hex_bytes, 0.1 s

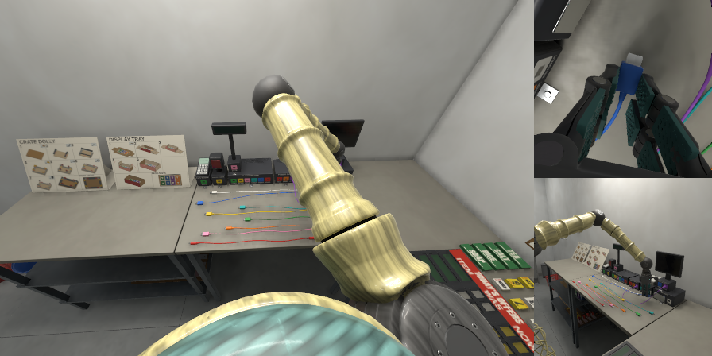R 333 702 732, 5 100 2, 39 0 -92, 20. Base. Head -27 42. Camera 762, 0 67 74, 100 0 0

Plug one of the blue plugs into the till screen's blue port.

8068087368237F9657FFF800800800800800
